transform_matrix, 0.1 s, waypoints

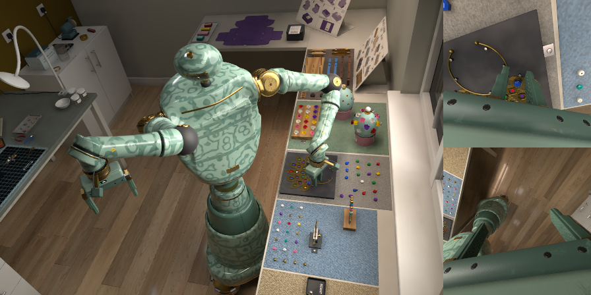R 361 -448 585, 0 0 -100, 0 -100 0, 110. L 257 346 55, -1 0 -100, 32 -95 -1, 28. Base. Camera 1184 -343 1397, -70 21 -68, 43 89 -16
right matrix: 1.000 0.000 -0.002 0.361 0.000 -1.000 0.000 -0.448 -0.002 0.000 -1.000 0.585; gripper: 0.110
left matrix: 0.946 0.324 -0.006 0.257 0.324 -0.946 0.003 0.346 -0.005 -0.005 -1.000 0.055; gripper: 0.028
base: 0.000 0.000 0.000

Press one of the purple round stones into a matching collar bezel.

right matrix: 1.000 0.000 0.000 0.362 0.000 -1.000 0.000 -0.448 0.000 0.000 -1.000 0.584
left matrix: 0.949 0.315 -0.004 0.283 0.315 -0.949 0.002 0.362 -0.003 -0.004 -1.000 0.054
